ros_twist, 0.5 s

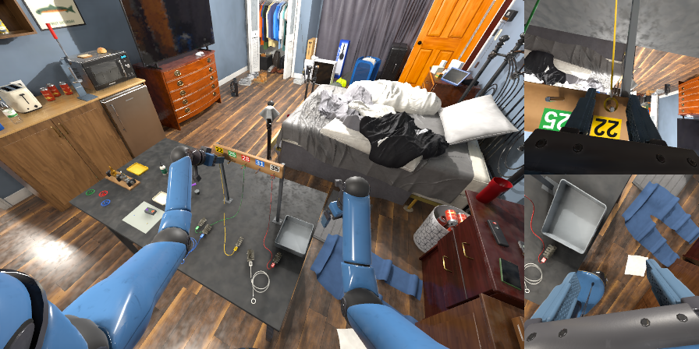R 593 -226 291, 14 0 -99, 38 -92 5, 94. L 805 306 380, 74 -27 -61, 35 94 0, 44. Base. Camera 112 10 975, 71 9 -70, 12 -99 0

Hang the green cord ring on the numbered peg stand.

right_twist: {linear: {x: 0.000, y: 0.000, z: 0.000}, angular: {x: 0.00, y: 0.00, z: 0.00}}
right_gripper: {position: 0.094}
left_twist: {linear: {x: -0.053, y: 0.019, z: 0.000}, angular: {x: 0.00, y: 0.00, z: 0.00}}
left_gripper: {position: 0.044}
cmd_vel: {linear: {x: 0.000, y: 0.000}, angular: {z: 0.000}}
